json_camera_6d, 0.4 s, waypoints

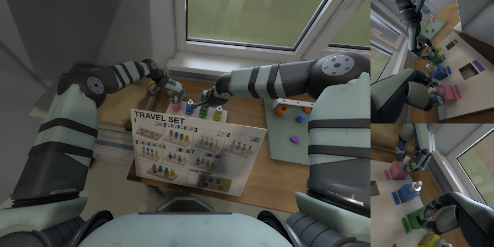R 95 -84 703, 1 53 85, -8 -84 53, 20, tips 11 21 105, 21 55 106, 6 51 105, -9 34 51. L -44 -117 724, 0 53 85, -100 8 -4, 21, tips 14 -21 105, 20 -55 106, 4 -55 106, -8 -34 50. Base. Head 0 57. Camera 1398, 0 -54 -84
{"right": {"position": [0.095, -0.084, 0.703], "rotation": [-0.996, 0.075, -0.039, -0.084, -0.844, 0.530], "gripper": 0.020, "thumb": [0.011, 0.021, 0.105], "index": [0.021, 0.055, 0.106], "middle": [0.006, 0.051, 0.105], "ring": [-0.009, 0.034, 0.051]}, "left": {"position": [-0.044, -0.117, 0.724], "rotation": [0.088, 0.842, -0.532, -0.996, 0.076, -0.043], "gripper": 0.021, "thumb": [0.014, -0.021, 0.105], "index": [0.020, -0.055, 0.106], "middle": [0.004, -0.055, 0.106], "ring": [-0.008, -0.034, 0.050]}, "base": [0.000, 0.000, 0.000], "head": [0.000, 1.000]}

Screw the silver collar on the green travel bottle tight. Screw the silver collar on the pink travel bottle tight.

{"right": {"position": [0.094, -0.084, 0.704], "rotation": [-0.996, 0.078, -0.038, -0.087, -0.843, 0.531], "gripper": 0.036, "thumb": [0.012, 0.013, 0.105], "index": [0.021, 0.063, 0.106], "middle": [0.006, 0.062, 0.105], "ring": [-0.009, 0.034, 0.054]}, "left": {"position": [-0.044, -0.117, 0.726], "rotation": [0.092, 0.840, -0.534, -0.996, 0.080, -0.045], "gripper": 0.037, "thumb": [0.013, -0.015, 0.105], "index": [0.020, -0.064, 0.106], "middle": [0.004, -0.064, 0.106], "ring": [-0.008, -0.034, 0.053]}, "base": [0.000, 0.000, 0.000], "head": [-0.001, 1.000]}
